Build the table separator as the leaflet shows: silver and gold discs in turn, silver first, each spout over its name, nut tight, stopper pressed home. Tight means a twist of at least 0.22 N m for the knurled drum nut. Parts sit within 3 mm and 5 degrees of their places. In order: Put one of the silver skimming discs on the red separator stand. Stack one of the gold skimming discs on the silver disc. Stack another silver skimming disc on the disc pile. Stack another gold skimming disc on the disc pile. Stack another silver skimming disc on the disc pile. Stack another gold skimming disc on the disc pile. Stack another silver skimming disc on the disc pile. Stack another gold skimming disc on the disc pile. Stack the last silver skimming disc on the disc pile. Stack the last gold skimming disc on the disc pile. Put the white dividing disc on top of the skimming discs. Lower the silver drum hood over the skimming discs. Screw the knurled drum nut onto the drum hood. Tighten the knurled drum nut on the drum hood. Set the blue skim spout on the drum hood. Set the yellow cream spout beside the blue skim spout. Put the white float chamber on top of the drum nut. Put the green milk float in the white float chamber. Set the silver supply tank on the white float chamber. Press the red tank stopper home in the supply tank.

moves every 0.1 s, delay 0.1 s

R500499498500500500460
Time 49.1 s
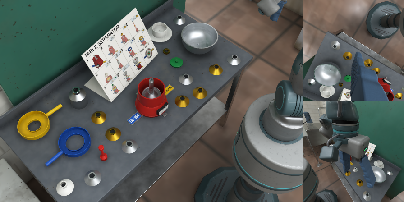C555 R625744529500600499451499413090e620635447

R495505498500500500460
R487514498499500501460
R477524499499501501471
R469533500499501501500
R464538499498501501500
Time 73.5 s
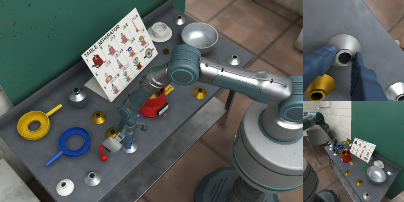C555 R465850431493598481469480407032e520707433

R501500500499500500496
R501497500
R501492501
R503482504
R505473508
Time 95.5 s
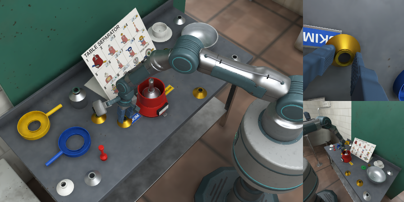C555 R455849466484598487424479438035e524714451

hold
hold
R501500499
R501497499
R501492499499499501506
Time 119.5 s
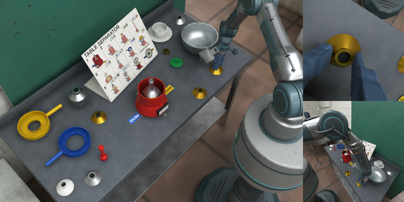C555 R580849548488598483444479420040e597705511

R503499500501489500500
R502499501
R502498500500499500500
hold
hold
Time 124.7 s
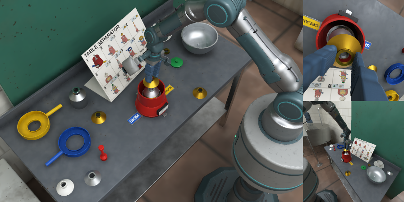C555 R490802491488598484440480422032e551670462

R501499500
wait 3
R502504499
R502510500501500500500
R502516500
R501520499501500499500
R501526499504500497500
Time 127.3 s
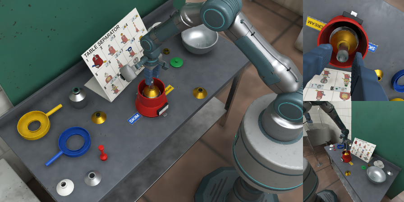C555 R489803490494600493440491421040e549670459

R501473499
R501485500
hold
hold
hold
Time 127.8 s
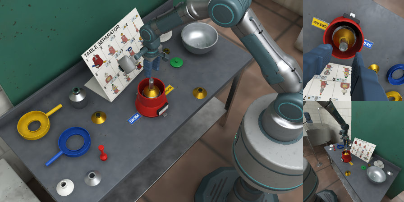C555 R489792490494600493439491421040e553664456

B501500500
B506496500
B516488500
B528480500
B538473500
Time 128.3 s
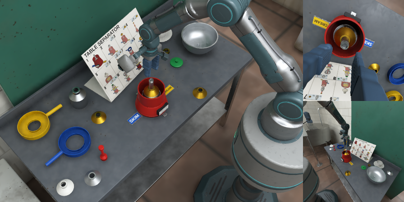C555 R488791493494600493440491421040e551665459

R500500502 B545468500
B549466500
B550465500
B548466500
B543469500
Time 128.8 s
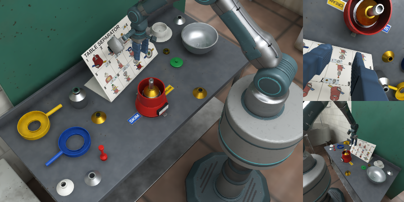C555 R475792520494600493439491421040e539665486

B535475500
B525482500
B514490500
hold
hold
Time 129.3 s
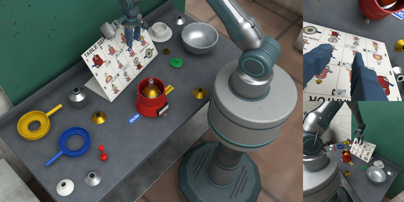C555 R466792539494600492439491421040e530664504

hold
hold
hold
hold
hold
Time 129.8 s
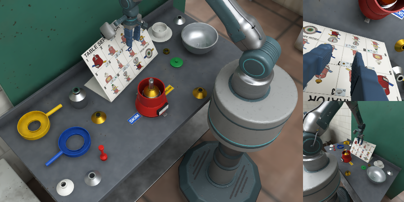C555 R466792538494600493439491421040e530664504

R501499499
R501503499e498507501
R501509500e498513501
R501516499e498520501
R501521499e497524502
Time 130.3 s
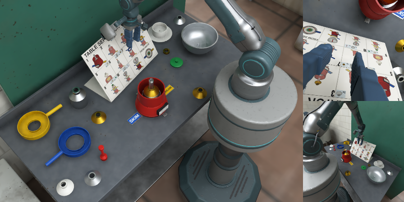C555 R466794538494600493440491421040e530667504

R501525499e496526502
R501524500e496525502
R501519499e498523501
R501518499e498523501
R501519499e498523501
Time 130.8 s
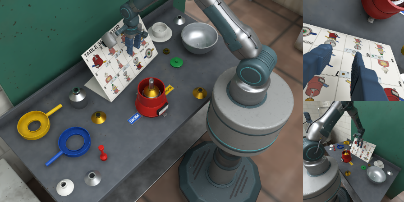C555 R466807538494600493439491421040e529678504

R501519500e498523501
R501519500e498523501
R501518499e499523501
R501519499e498524501
R501518499e499523500
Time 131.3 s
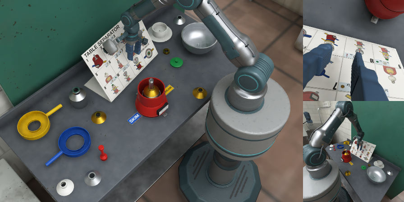C555 R466818538494600493439491421040e529689504

R501513499e500520500
R501505499e500512500
hold
hold
hold
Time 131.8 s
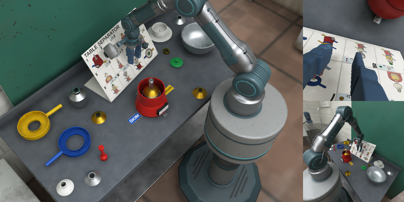C555 R466823538494600493440491421040e530696504

hold
R497497488
R493494474
R489491460499501501500
R487490452
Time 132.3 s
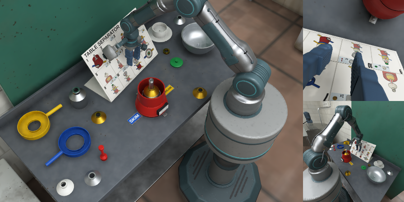C555 R465822533494600493439491421040e530695501

R486490448499501501500
R485490447499502501500
R485491446498502501500
R485491447498501501500
R486492447498501501500
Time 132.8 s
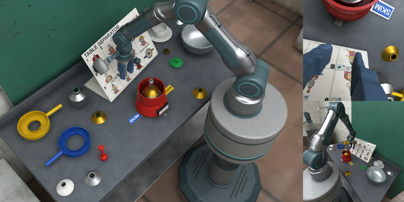C555 R457818506493599491437489423040e528690487

R486492447
R485493447498501501500
R485493447
R485494447498501501500
R485495447498501502500
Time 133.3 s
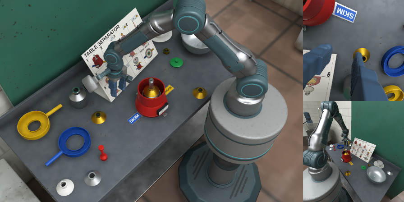C555 R448814478492599490436487424040e526689473

R486497447
R485497447499501501500
R485498447499501501500
R485499448498501501500
R486500448498501502500
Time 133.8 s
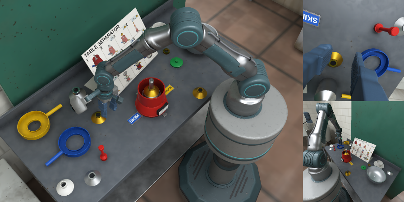C555 R439813449490599489435485426040e522692459

R486502448498502502500
R486504447
R486507448498501501500
R486512449498501502500
R486516451498502502500
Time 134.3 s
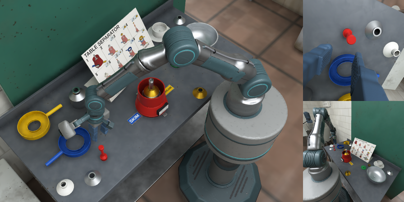C555 R431816420488598487433482428040e517700445

R488522453
R489529457
R492536464499500501500
R495540472
R498537483
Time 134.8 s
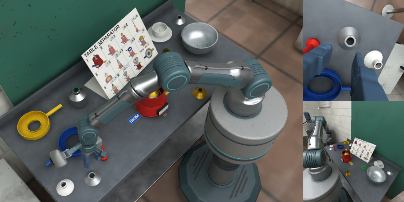C555 R424830396487598486432481429040e510717432

R500530492
R501516497
hold
hold
hold
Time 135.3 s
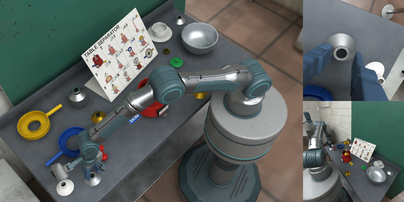C555 R423843391486598486432480430040e506727428

hold
hold
R501498502
hold
R501498502
hold
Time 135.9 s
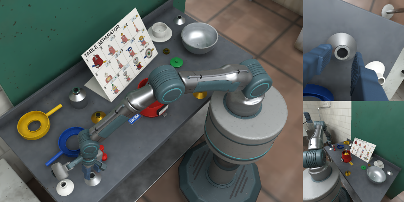C555 R423843391486598485432480430040e506727429

hold
R502498500
R502503501
R501511501499498501500
R501515502499497501500
R501512502
R502506501
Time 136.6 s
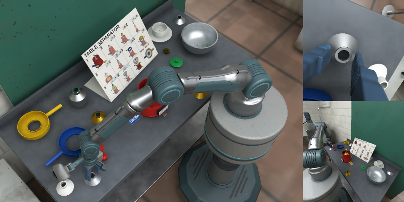C555 R423848392486598484434479428040e505729429

R503501502
R504499502
hold
hold
R501498501
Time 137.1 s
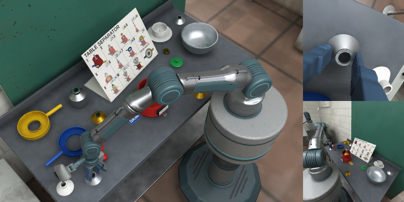C555 R423850392485598484434478428040e505730429

hold
R501499501500501500495
R501501501501504500500
R501501501501505500500
R501500500500503500500
hold
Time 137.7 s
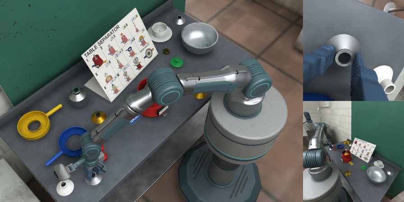C555 R423850393485598486430479431035e505730429

R501499500500500500494
hold
hold
R501500501
R501499501499500500496
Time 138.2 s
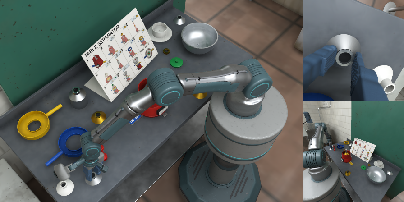C555 R423850393485598486430480431032e505731428

R501496501
R501491501
R502478501
R504466503
R507455507
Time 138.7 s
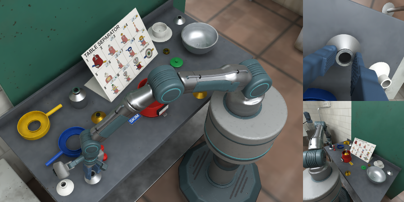C555 R423844393485598485430479432032e506728429

R509449512
R512447517
R516449522
R519454527
R522458531
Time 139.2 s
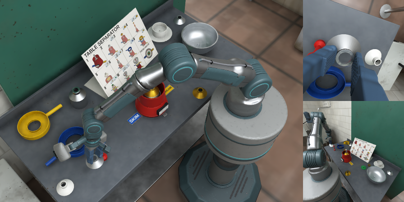C555 R429819402485598485430478432032e515707435

R525463536
R527467539
R528472541501500499500
R529477543
R530482545
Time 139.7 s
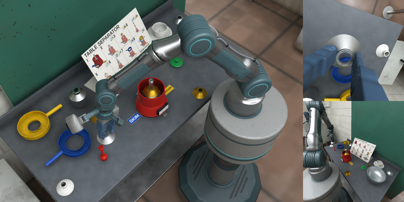C555 R443801421485598485430479431032e529687447

R531485546
R531488547
R531490547
R531492547
R532493548
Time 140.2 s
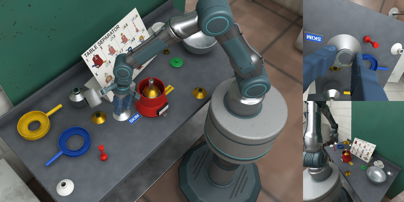C555 R459795446485598485430479431032e543676459

R532494548
R531494548
R531495548
R532496548
R532496548
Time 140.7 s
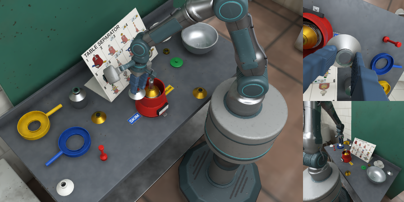C555 R475792471485598485430479431032e556669468

R531498547
R528507542
R523516534
R514524521
R506525509
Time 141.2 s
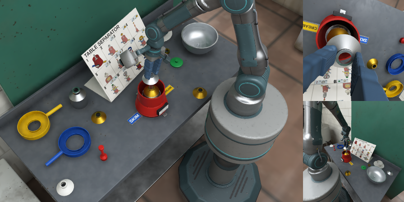C555 R489796492485598484430478432032e563667475

R501516502
hold
R502499499
hold
hold
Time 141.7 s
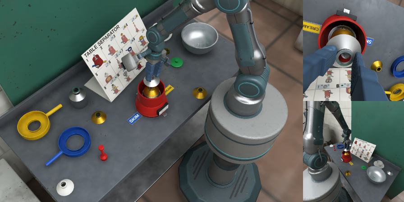C555 R490802493485598485430479431032e559669478

hold
R500499499
hold
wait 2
R501501498501500501500
R500504496
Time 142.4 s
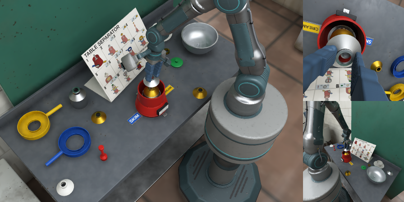C555 R489802492486598485430479431032e559669478

R500508496
R501511498
R501516500
R501520500501500500500
R500522500504500497500
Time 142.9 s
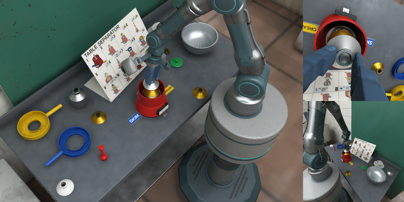C555 R489808491485598486430479431032e555671478

R501522499506500494500
R501518499505500495500
R501512499503500497510
R501505499501500499508
R501501499
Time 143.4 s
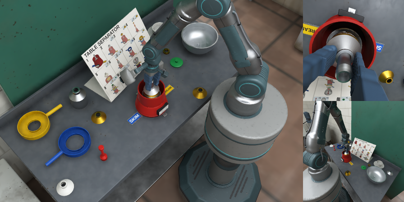C555 R489818491492599493429490430032e545676479

hold
hold
hold
hold
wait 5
R501487499
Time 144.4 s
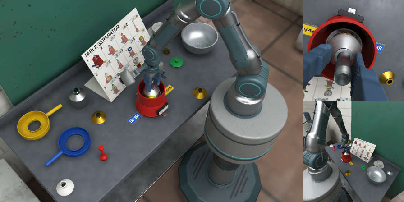C555 R489819491492599493429490430040e545676479

R499473498
R498459498
R496454497
R483460494
R468475490
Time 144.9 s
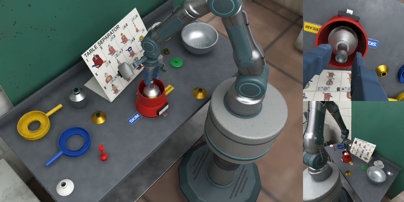C555 R488804490492599493429490430040e555670475

R457497488499500501500
R454515486498500502500
R456524486498499502500
R458528486498499502500
R459530487498500503500
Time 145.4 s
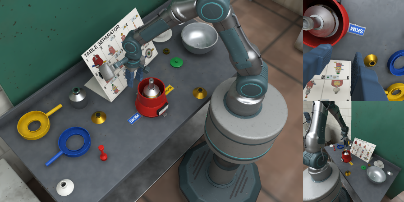C555 R467804484491599492430488430040e542677474

R460532488498500503500
R461534488498500503500
R462535488498500503500
R462536489
R463536489498500502500
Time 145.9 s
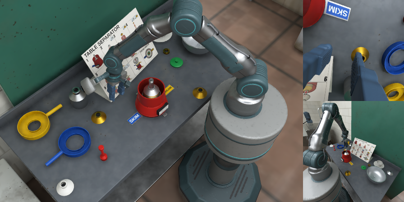C555 R445821478489599489430484430040e522693474

R464536489498499503500
R466535490
R472529492499500502500
R479522494
R489511497499500502500
